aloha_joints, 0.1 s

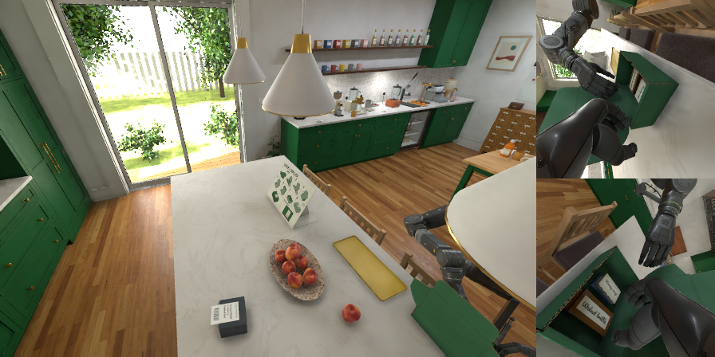R joints 55 35 -48 95 63 -68 -34, 554 -135 104, 34 -12 -93, 34 94 0, 56, tips 15 12 124, 22 82 126, 4 82 125, -13 83 122, -28 85 110. L joints 60 24 -49 73 85 -60 -95, 618 50 116, 64 -22 -74, 33 95 -1, 31, tips 15 -24 125, 21 -70 126, 4 -70 125, -13 -70 122, -27 -72 109. Torso joints 380. Base. Camera 1397 -211 1042, -53 -66 -53, -77 63 -1
[1.047, 0.413, -0.857, 1.266, 1.490, -1.039, -1.650, 0.32, 0.015, -0.024, 0.125, 0.021, -0.070, 0.126, 0.004, -0.070, 0.125, -0.013, -0.070, 0.122, -0.027, -0.072, 0.109, 0.959, 0.616, -0.833, 1.654, 1.091, -1.188, -0.585, 0.58, 0.015, 0.012, 0.124, 0.022, 0.082, 0.126, 0.004, 0.082, 0.125, -0.013, 0.083, 0.122, -0.028, 0.085, 0.110, 0.380, 0.000, 0.000, 0.000]

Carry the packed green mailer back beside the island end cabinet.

[1.062, 0.358, -0.882, 1.240, 1.460, -1.038, -1.612, 0.32, 0.015, -0.024, 0.125, 0.021, -0.070, 0.126, 0.004, -0.070, 0.125, -0.013, -0.070, 0.122, -0.027, -0.072, 0.109, 0.878, 0.735, -0.815, 1.796, 0.988, -1.090, -0.601, 0.58, 0.015, 0.011, 0.124, 0.021, 0.082, 0.126, 0.004, 0.082, 0.125, -0.013, 0.083, 0.122, -0.028, 0.084, 0.110, 0.380, 0.000, 0.000, 0.000]
